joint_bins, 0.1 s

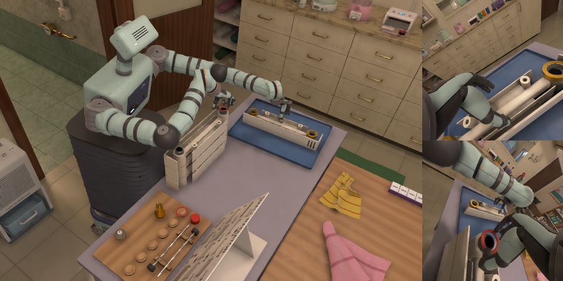R joints 103 33 -57 101 99 -97 79, 487 82 1044, 1 0 -100, 77 64 1, 26, tips 13 13 91, 13 66 92, 5 38 52. L joints 88 34 -45 44 71 -115 143, 733 276 931, 24 -14 -96, -17 -98 10, 66, tips 13 0 104, 18 -79 106, 3 -79 105. Torso joints 183. Base. Camera 821 -1034 1968, -23 68 -69, 93 36 4

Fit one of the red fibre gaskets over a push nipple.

126 128 127 129 126 129 128 36 128 128 128 128 128 128 128 128 128 128 128 128 128 128 128 128 209 128 128 128 128 128 128 128 128 128 128 128 128 128
